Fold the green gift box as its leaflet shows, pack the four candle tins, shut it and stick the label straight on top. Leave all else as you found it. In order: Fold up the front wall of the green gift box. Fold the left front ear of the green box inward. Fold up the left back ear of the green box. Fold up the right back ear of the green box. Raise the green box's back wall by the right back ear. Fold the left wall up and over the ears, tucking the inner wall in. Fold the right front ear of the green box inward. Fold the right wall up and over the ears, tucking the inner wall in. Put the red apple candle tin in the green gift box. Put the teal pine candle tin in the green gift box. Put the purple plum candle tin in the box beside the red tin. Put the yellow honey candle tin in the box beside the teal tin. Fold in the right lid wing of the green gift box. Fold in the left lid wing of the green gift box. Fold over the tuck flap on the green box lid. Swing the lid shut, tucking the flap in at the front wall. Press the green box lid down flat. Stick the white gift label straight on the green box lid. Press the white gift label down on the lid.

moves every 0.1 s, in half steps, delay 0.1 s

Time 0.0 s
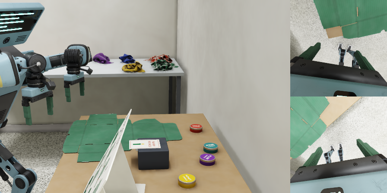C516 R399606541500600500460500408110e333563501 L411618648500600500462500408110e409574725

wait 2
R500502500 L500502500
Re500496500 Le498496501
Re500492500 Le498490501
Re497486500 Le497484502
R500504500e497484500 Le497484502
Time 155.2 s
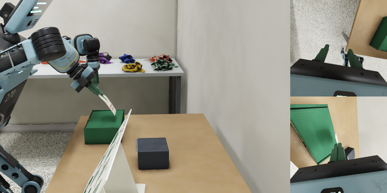C516 R451599594571571500571429500000e419533522 L434608680507600500501500400060e379562738

R505542503
R502544503500502500500
R496536501
R484536500
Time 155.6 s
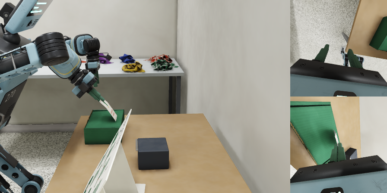C516 R452606595571571500571429500000e421537524 L434609680507600500501500400060e379562738

R477540500
R477542500e508518517
R480544501
R483542501
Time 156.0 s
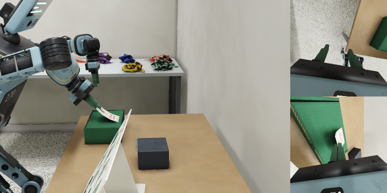C516 R448615595571571499571429499000e423542527 L434609680507600500501500400060e379562738

R487538500
R494522499
R499508498500500500518
R498498501
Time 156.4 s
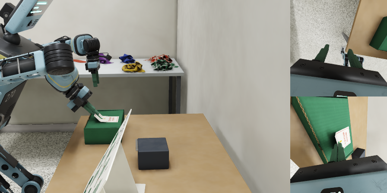C516 R445622595571571499571429499000e424547529 L434609680507600500501500400060e379562738

R494496499500500500519
R484490500
R470486501
R457486501
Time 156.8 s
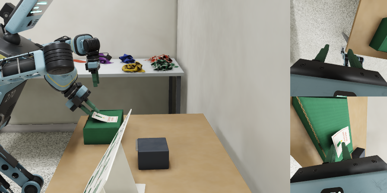C516 R443620595571571500571429499020e424546529 L434609680507600500501500400060e379562738

R454486500e498488517
R469492499e499488511
hold
hold
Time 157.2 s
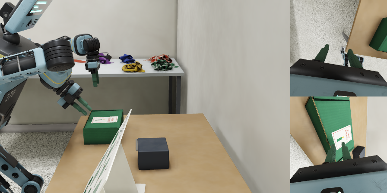C516 R435618595571571500571429499020e424544532 L434609680507600500501500400060e379561738

hold
R520478499500500516487
R538460500499500531480
R551472500501500530500
